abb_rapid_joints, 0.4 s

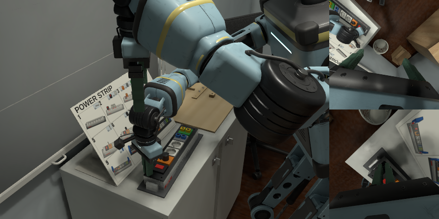R joints 83 -7 -83 51 -115 83 24, 522 59 64, 0 0 -100, 57 -82 0, 8. L joints 123 40 -75 84 -80 115 -133, 508 263 459, 0 0 -100, 0 100 0, 110. Torso joints 473. Base. Camera 457 838 753, 1 -86 -51, -100 1 -2
T_ROB_R: MoveAbsJ [83.5,-6.6,-82.6,51.5,-115.1,82.7,23.6], vmax, fine, tool0;
T_ROB_R: g_MoveTo 8.0;
T_ROB_L: MoveAbsJ [122.7,40.4,-75.3,83.8,-80.2,115.0,-132.9], vmax, fine, tool0;
T_ROB_L: g_MoveTo 110.0;
Set_torso [472.9];
Set_base [0.0,0.0,0.0];

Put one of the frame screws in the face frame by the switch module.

T_ROB_R: MoveAbsJ [83.6,-6.9,-82.6,50.8,-114.8,83.0,23.1], vmax, fine, tool0;
T_ROB_R: g_MoveTo 23.0;
T_ROB_L: MoveAbsJ [122.7,40.4,-75.3,83.9,-80.2,115.1,-132.8], vmax, fine, tool0;
Set_base [-0.1,-0.1,0.0];
